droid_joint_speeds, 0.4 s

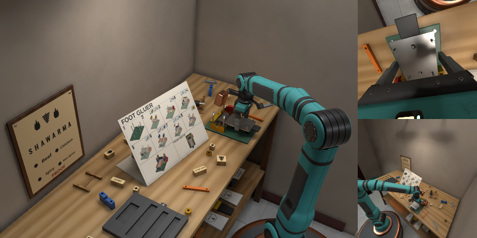R joints 42 -9 117 0 72 -42, 423 -326 63, 0 0 -100, 0 100 0, 104. Base. Camera -43 1081 1110, 41 -70 -58, -86 -51 2

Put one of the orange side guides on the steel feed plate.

[0.12, 0.06, -0.22, 0.00, 0.17, -0.06, 0.38, 0.000, 0.000, 0.000]
